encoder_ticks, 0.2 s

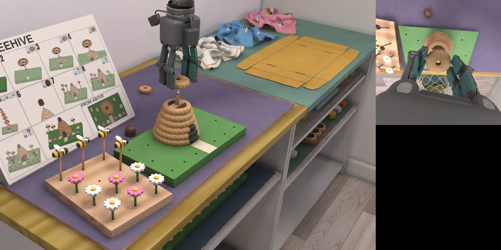R joints 145 32 30 106 -48 -62 -112, 716 -230 958, 0 0 -100, -49 -87 1, 55. Torso joints 495. Camera 350 752 1414, 28 -83 -49, -94 -35 5
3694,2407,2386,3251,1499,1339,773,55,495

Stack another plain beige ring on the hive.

3690,2408,2384,3253,1497,1347,776,43,495
